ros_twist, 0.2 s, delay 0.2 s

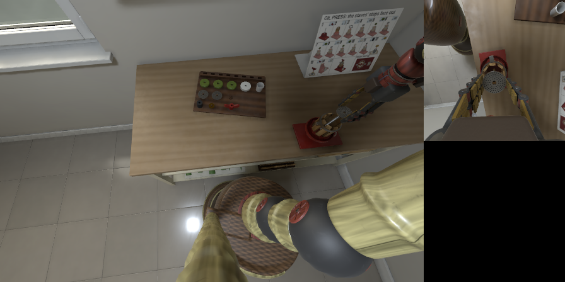R 473 -228 238, 0 1 -100, 97 24 0, 57. Base. Camera 30 202 779, 35 8 -93, 23 -97 0

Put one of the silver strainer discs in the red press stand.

twist: {linear: {x: -0.003, y: -0.001, z: -0.035}, angular: {x: 0.00, y: 0.00, z: 0.00}}
gripper: {position: 0.046}
cmd_vel: {linear: {x: 0.000, y: 0.000}, angular: {z: 0.00}}
